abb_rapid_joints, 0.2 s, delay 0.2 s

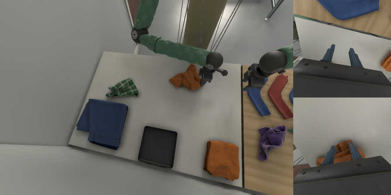R joints 32 23 -64 110 39 -101 156, 563 29 37, 0 0 -100, 100 5 0, 44. L joints 88 51 -118 119 73 -65 -18, 619 226 141, 0 0 -100, 100 0 0, 45. Torso joints 857. Base. Camera 1038 -136 881, -32 -19 -93, -21 97 -13
T_ROB_R: MoveAbsJ [31.6,23.1,-64.2,109.7,38.7,-101.4,155.6], vmax, fine, tool0;
T_ROB_R: g_MoveTo 43.9;
T_ROB_L: MoveAbsJ [87.7,50.6,-117.8,118.6,73.0,-64.9,-17.9], vmax, fine, tool0;
T_ROB_L: g_MoveTo 45.3;
Set_torso [857.3];
Set_base [0.0,0.0,0.0];

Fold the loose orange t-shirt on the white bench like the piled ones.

T_ROB_R: MoveAbsJ [35.7,24.7,-66.4,112.6,42.9,-102.3,151.7], vmax, fine, tool0;
